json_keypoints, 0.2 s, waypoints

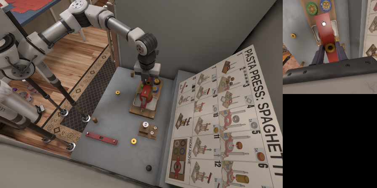R 786 160 228, 14 0 -99, 99 0 14, 33. Camera 834 -251 753, -10 54 -84, 96 27 6
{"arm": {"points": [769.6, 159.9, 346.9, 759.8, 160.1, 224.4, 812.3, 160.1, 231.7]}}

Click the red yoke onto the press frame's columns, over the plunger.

{"arm": {"points": [770.3, 159.6, 331.8, 768.1, 159.8, 210.5, 803.8, 159.7, 215.2]}}
